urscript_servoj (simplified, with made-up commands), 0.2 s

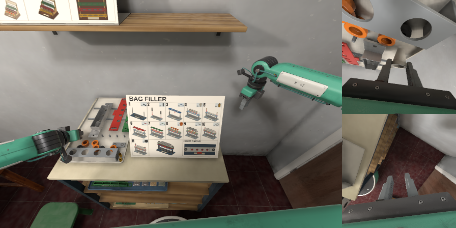R joints 89 61 -93 91 -91 86 -1, 616 -417 158, 1 0 -100, 53 -85 0, 27. L joints 73 76 -102 116 -157 49 -99, 582 437 59, 69 12 -71, -16 99 0, 34. Torso joints 657. Base. Camera 135 -6 629, 69 -6 -72, -8 -100 0
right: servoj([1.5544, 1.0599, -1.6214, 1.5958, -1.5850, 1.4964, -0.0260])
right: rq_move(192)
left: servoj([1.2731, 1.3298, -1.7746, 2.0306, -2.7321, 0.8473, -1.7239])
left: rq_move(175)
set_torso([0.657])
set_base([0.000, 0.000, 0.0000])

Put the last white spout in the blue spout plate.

left: servoj([1.2675, 1.3319, -1.7736, 2.0305, -2.7472, 0.8415, -1.7130])
left: rq_move(255)
set_base([0.000, 0.000, 0.0001])
